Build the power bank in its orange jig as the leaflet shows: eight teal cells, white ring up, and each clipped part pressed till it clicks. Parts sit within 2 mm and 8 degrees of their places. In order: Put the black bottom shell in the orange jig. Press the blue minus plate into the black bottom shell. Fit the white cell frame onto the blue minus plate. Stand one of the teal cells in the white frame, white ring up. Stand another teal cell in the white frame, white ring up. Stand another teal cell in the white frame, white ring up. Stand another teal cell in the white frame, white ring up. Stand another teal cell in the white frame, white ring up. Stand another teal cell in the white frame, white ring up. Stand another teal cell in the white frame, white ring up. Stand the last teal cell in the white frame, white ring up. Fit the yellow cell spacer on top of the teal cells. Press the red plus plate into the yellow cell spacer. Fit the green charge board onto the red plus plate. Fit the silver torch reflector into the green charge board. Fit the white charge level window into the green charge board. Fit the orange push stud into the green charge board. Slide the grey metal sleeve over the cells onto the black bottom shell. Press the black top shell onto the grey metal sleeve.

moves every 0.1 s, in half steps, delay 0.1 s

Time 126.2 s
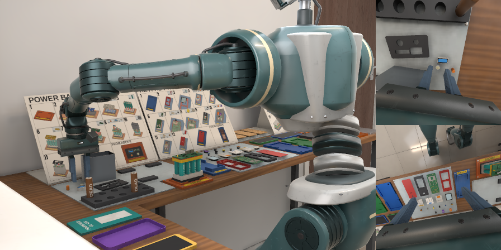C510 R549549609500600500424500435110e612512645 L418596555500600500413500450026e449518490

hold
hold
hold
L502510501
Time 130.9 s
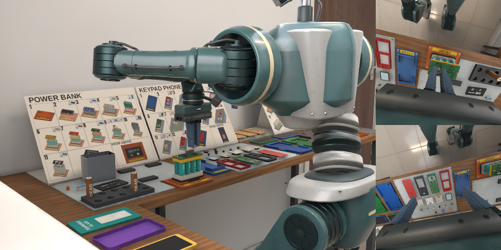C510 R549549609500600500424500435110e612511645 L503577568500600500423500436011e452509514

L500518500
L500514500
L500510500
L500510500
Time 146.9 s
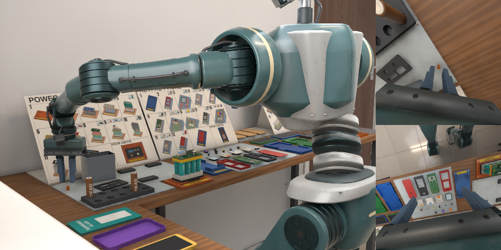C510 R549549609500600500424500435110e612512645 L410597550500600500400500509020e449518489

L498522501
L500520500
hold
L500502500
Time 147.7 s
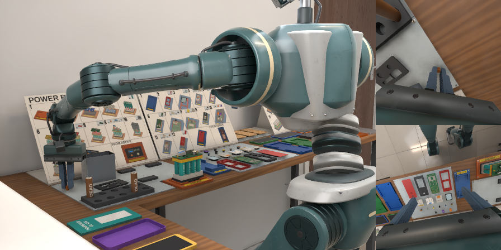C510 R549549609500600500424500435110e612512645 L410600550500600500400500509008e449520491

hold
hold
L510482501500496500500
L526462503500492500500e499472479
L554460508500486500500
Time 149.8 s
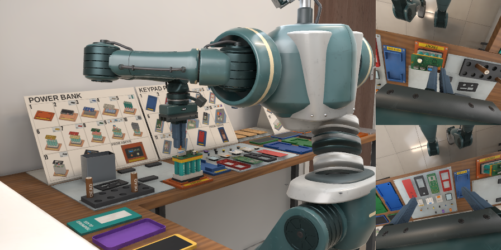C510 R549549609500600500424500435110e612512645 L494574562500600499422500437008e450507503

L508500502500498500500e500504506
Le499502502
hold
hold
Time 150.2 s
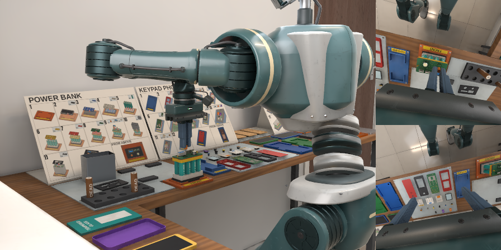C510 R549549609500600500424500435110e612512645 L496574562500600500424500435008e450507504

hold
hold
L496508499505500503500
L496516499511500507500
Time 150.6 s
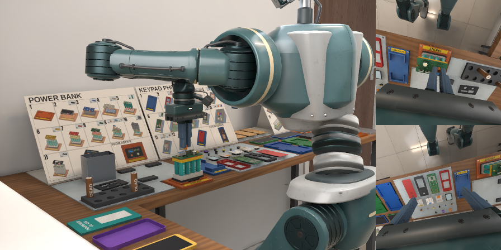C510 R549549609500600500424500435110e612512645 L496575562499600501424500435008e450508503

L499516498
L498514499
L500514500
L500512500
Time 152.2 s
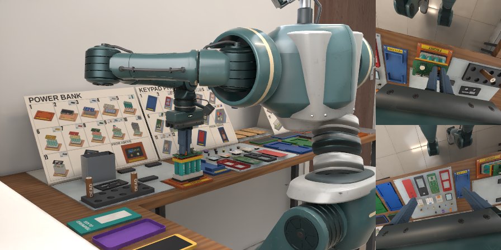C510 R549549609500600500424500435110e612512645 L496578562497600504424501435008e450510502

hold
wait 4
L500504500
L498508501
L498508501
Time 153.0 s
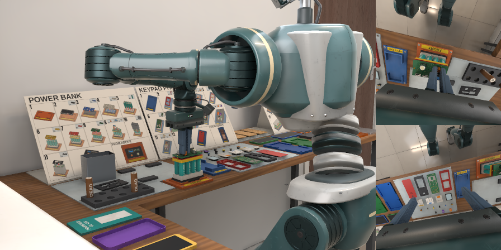C510 R549549609500600500424500435110e612512645 L496579562497600504424501436008e450510502

L500504500
L500502500
hold
hold
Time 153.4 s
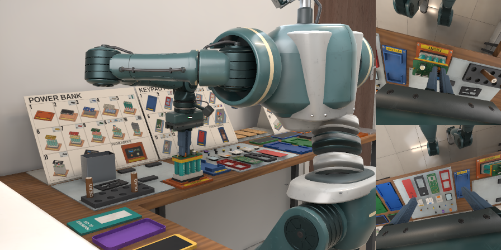C510 R549549609500600500424500435110e612512645 L495580562497600504424501436008e450511502

hold
L500500500500500500510
L500500500500500500507
hold
hold
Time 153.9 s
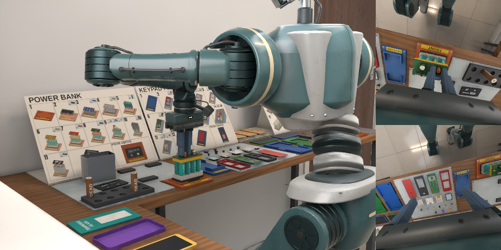C510 R549549609500600500424500435110e612512645 L495580562497600504424501436015e450511502

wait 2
L494480500
L483464502500500500514
L459472508500502500500e499480479
L432490513498504499527
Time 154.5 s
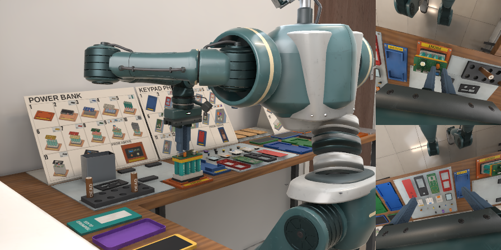C510 R549549609500600500424500435110e612511645 L493575562497600504423501436022e449508499

L414502515498504499500
L405506517498504499523
L402506520498506499500
L400506519498506499521
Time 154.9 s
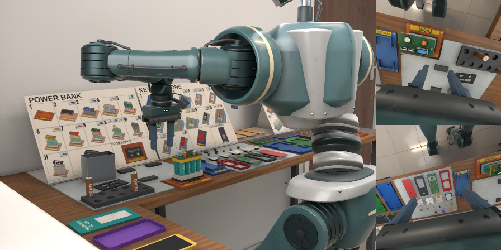C510 R549549609500600500424500435110e612511645 L473575566498600503421500438057e449508494

L400506517498506499500
L400506517498506499521
L402506518498506499500
L402506518498504499518e502500525
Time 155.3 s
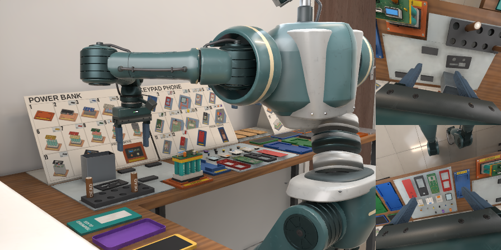C510 R549549609500600500424500435110e612511645 L451577570500600501418500442087e449510495

L409506518500504500500e502498532
L417504516500504500509
L439504513499504502500
L461506508499502502500
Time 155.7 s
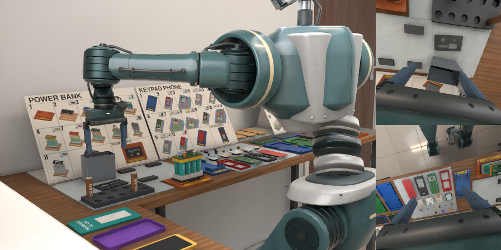C510 R549549609500600500424500435110e612512645 L431578574501600500417501445106e450511502

L481506503
hold
hold
hold
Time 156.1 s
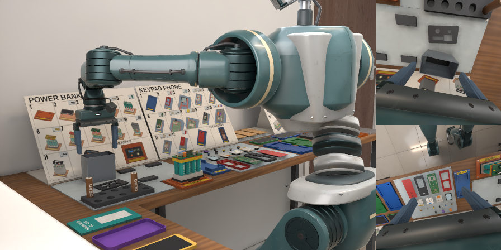C510 R549549609500600500424500435110e612512645 L428579574500600500416500445106e450511503

hold
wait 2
L498518499
L498536499500502500500
L498542499
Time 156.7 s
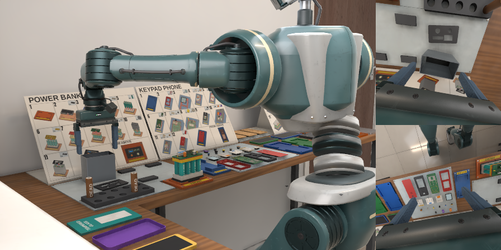C510 R549549609500600500424500435110e612512645 L428581574500600500416500445106e450513504

L498534499
L500520500
hold
hold
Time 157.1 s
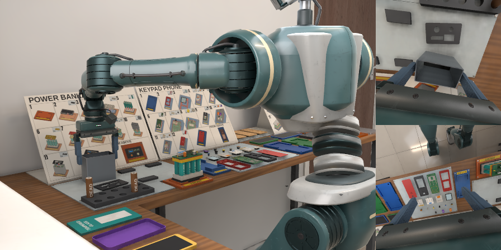C510 R549549609500600500424500435110e612512645 L427587574500600500416500446106e450515504

L500500500500500500460
L500500500500500500460
L500500500500500500460
L500500500500500500460
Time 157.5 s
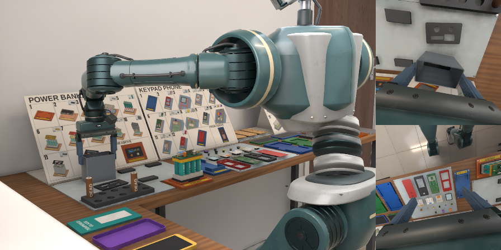C510 R549549609500600500424500435110e612512645 L428587574500600500416500446095e450515504

L500500500500500500490
L500500500500500500490
L500500500500500500490
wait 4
L509480498
L523460498500498500500
L549454496500496500500
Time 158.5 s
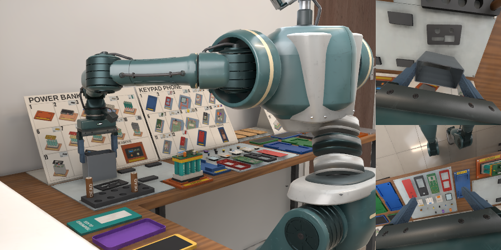C510 R549549609500600500424500435110e612512645 L430583574500600500416500445094e450513502

L574460492500496500500e497476479
L587460492500496500500e498474475
L596458490499494498500e500474484
L598456490499494498500
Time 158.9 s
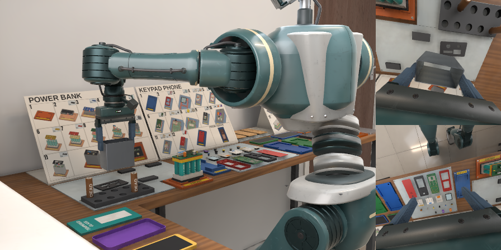C510 R549549609500600500424500435110e612512645 L448574572500600500418500442094e449508497

L600458491501496498500
L600456491501496498500
L598458490498494499500
L600464491498494499500
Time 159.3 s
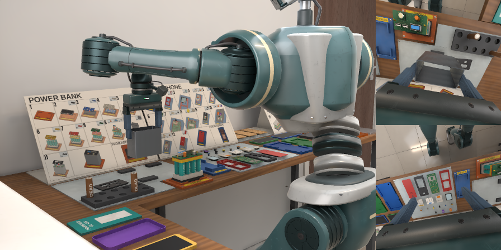C510 R549549609500600500424500435110e612512645 L473563570500600500421500439094e450503497

L601472491501494498500
L597482492501496498500e506478531
L591494493499496498500
L570500493
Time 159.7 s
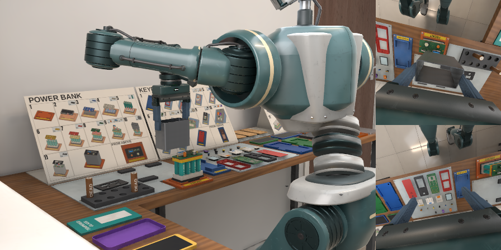C510 R549549609500600500424500435110e612512645 L491560568500600500423500436094e451499504

L545500495500498500500
L521500497
hold
hold
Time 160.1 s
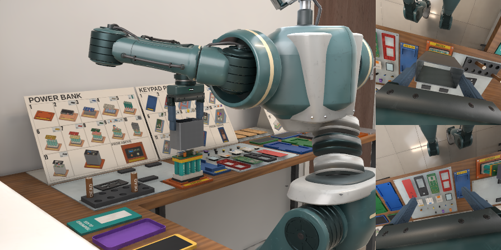C510 R549549609500600500424500435110e612512645 L498560567500600500424500435094e452499508

hold
L500500500
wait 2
L500508500
L501516502
L501528502
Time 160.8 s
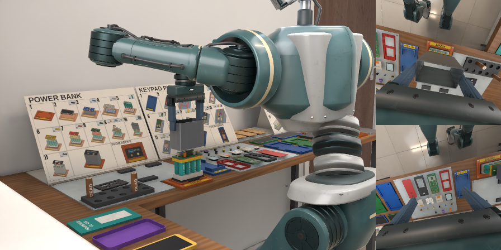C510 R549549609500600500424500435110e612512645 L498562567500600500424500435094e452500508

L500536500
L499540498
L500540500
L500542500
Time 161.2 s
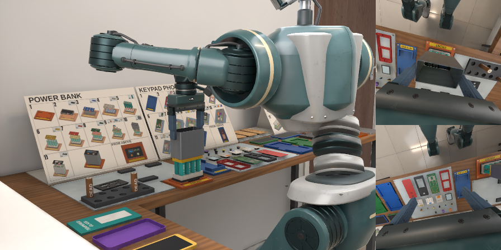C510 R549549609500600500424500435110e612512645 L498570567500600500424500435094e451504509

L500540500
L500540500
L500540500e500514506
L500532500
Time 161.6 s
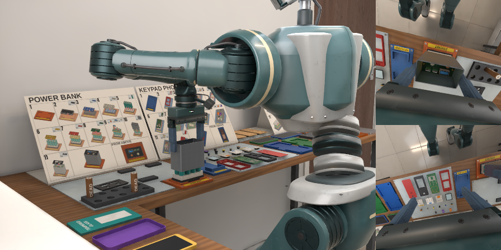C510 R549549609500600500424500435110e612512645 L498580567500600500424500435094e451508510

L500522500
L500518500
L500514500
L500514500
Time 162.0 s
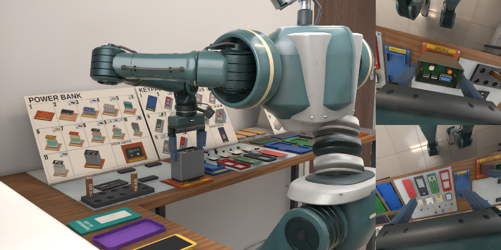C510 R549549609500600500424500435110e612512645 L498584567500600500424500435094e451511511

L500514500
L500520500
L500526500
hold
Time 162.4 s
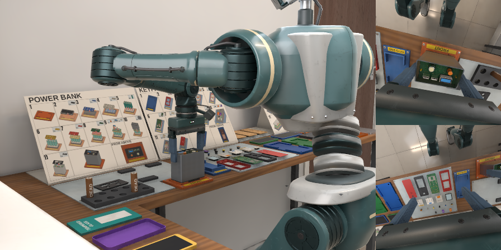C510 R549549609500600500424500435110e612512645 L498585567500600500424500436094e451511511

hold
L498514499
L500504500
L500496500
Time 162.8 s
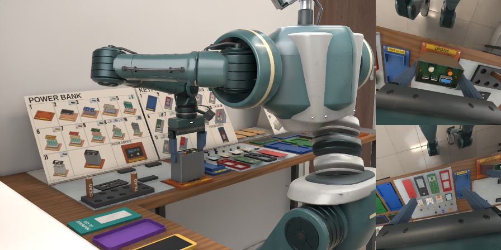C510 R549550609500600500424500435110e612512645 L498585567500600500424500435094e451511511

L500490500
hold
hold
hold
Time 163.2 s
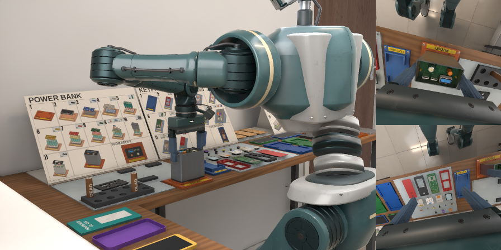C510 R549549609500600500424500435110e612512645 L498584567500600500424500435094e451511511

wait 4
L500500500
L500504500
L500504500
L500502500
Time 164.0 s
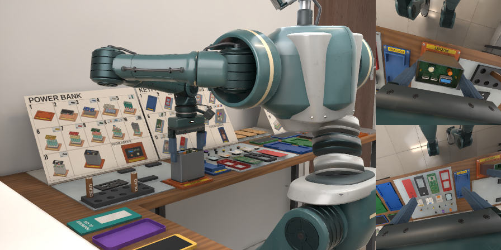C510 R549549609500600500424500435110e612512645 L498585567500600500424500435094e451511511

hold
hold
L500502500500500500510
L500502500500500500509
hold
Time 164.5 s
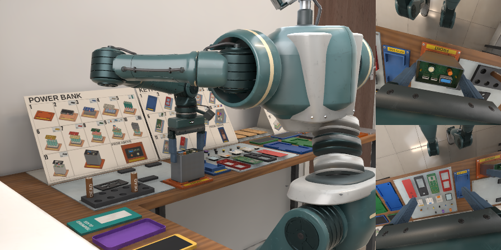C510 R549549609500600500424500435110e612512645 L498585567500600500424500435103e451511511

hold
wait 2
L500476500
L496452499
L479450494
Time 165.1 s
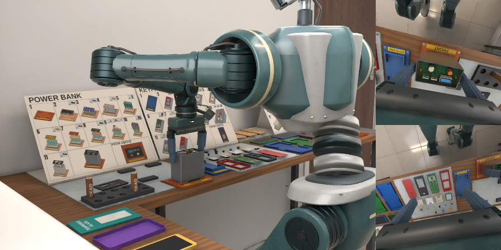C510 R549549609500600500424500435110e612512645 L497581567500600500424500435103e451509510

L458460493500498500500e494476461
L433482489e493486449
L415502486500498500500
L417516485500496500500
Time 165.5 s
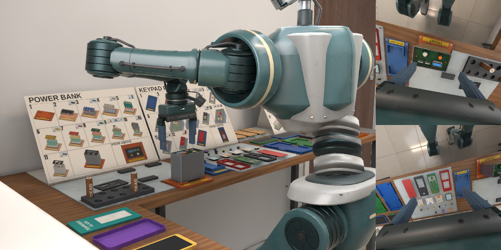C510 R549549609500600500424500435110e612512645 L486575565500600500424500435103e450506499

L427524487
L423536488500496500500
L411548485500496500500
L405554484500496500500
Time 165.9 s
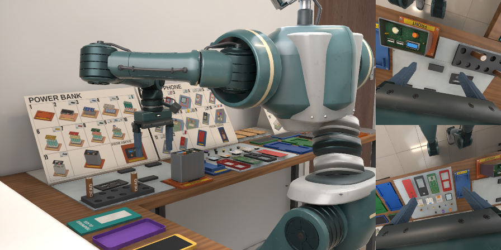C510 R549549609500600500424500435110e612512645 L465583562501600500426501432103e449511490

L405554484499496502500e501516480
L409552485499496502500e501512490
L417546487500496500503
L437536490
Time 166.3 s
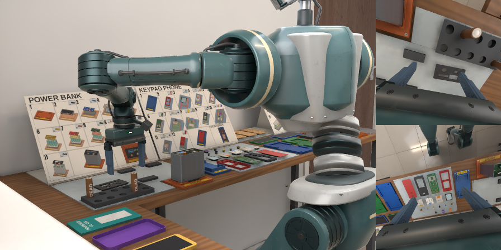C510 R549549609500600500424500435110e612512645 L447593559501600500428500430103e449515487

L458524493501498502500
L480510497
L494502498
hold
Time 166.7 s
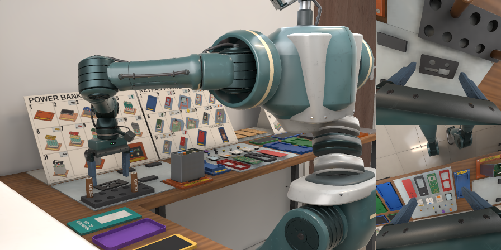C510 R549549609500600500424500435110e612512645 L439598557500600500429500430106e449516487

hold
hold
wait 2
L502512501
L504524501
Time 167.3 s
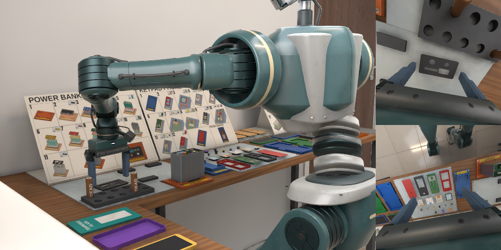C510 R549549609500600500424500435110e612512645 L440599557500600500429500430106e449516487

L502518501
L500506500
hold
hold
L500500500500500500460
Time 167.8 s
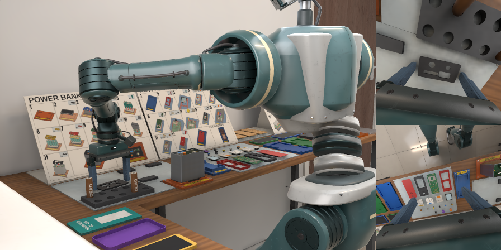C510 R549549609500600500424500435110e612512645 L440601557500600500429500430106e449517488

L500500500500500500460
L500500500500500500460
L500500500500500500460
L500500500500500500490
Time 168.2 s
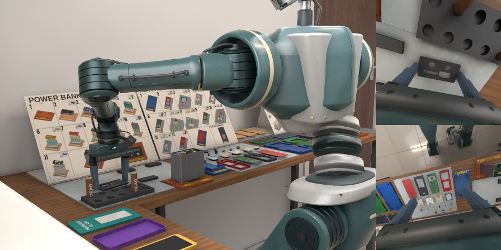C510 R549549609500600500424500435110e612512645 L440601557500600500429500430095e449517488

L500500500500500500490
L500500500500500500490
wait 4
L510480503
L521462506
L541452511500502500500
L562450514498504499500e498478506
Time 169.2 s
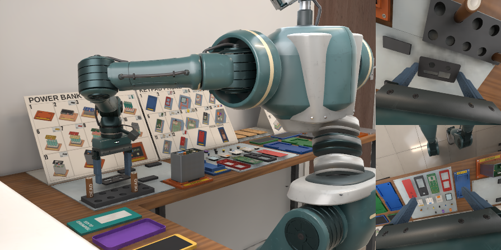C510 R549549609500600500424500435110e612512645 L445594559500600501429500430095e449515487

L575448515498504499500e501472513
L580446517501504498500
L580444519501504498500
L576446518
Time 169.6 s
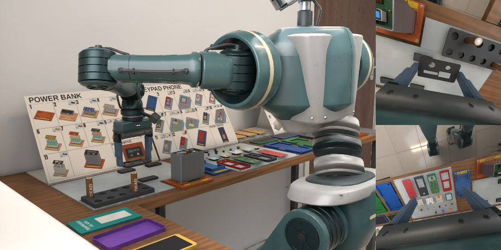C510 R549549609500600500424500435110e612513645 L462582563500600500426500432095e449510490

L564458515498502499500
L557468513500504500500
L564480515
L576490518501502498500
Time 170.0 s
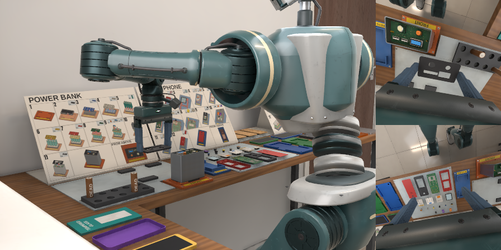C510 R549549609500600500424500435110e612513645 L477575566500600500425500434095e449507496

L580496519498504499500e506492557
L576496518500504500500e508490556
L561496514e509490544
L541498509
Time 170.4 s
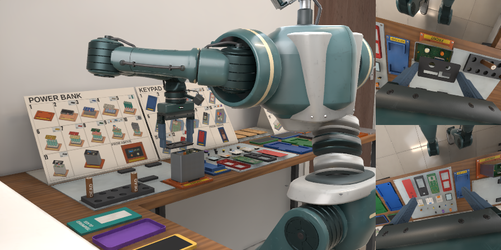C510 R549550609500600500424500435110e612513645 L493574569500600500424500435095e451505508

L519498505
L506500502
hold
hold
hold
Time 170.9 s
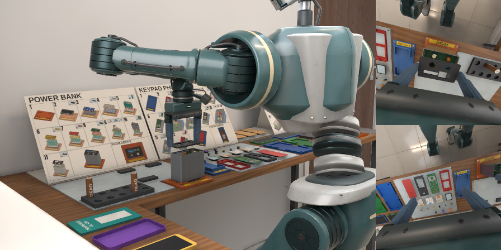C510 R549549609500600500424500435110e612513645 L495573570500600500424500435095e451505510

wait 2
L504504493502500507500
L507508487505502512500
L507508487505502512500
L506508491504500509500e502492509
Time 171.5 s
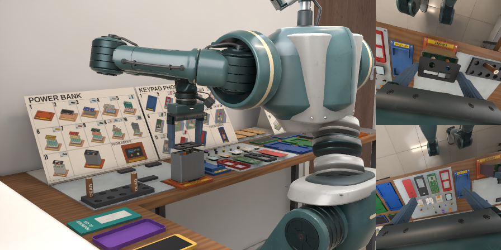C510 R549549609500600500424500435110e612513645 L497575568494600503423497436095e452504510

L503510497
L502512499
L501512498
L500506500
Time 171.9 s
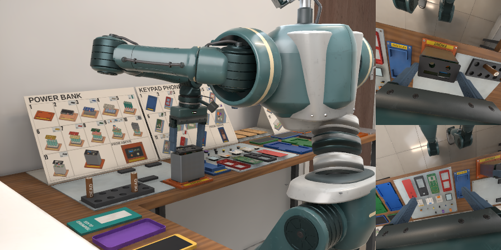C510 R549550609500600500424500435110e612512645 L497577567492600504424496436095e452504511

L502504501
L506502500
L504502499497500495500
L500502500496500491500
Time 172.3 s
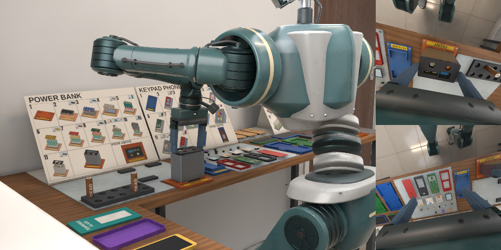C510 R549549609500600500424500435110e612512645 L498578567493600503424497436095e452505512

L500504500495500488500
L500506500495500488500
L498510501
L498514499
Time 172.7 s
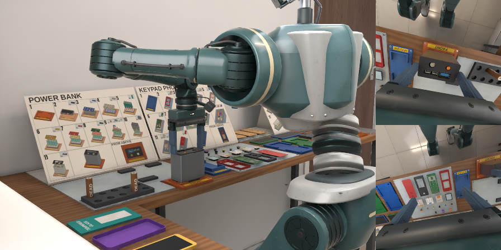C510 R549549609500600500424500435110e612512645 L498579567500600500423500436095e451507510

L498520499
L498526499
L498526499
hold
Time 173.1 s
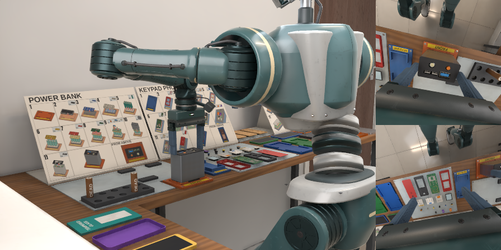C510 R549549609500600501424500435110e612512645 L498579567500600500423500436095e451507510

L498514499
L500504500
L500498500
L500492500
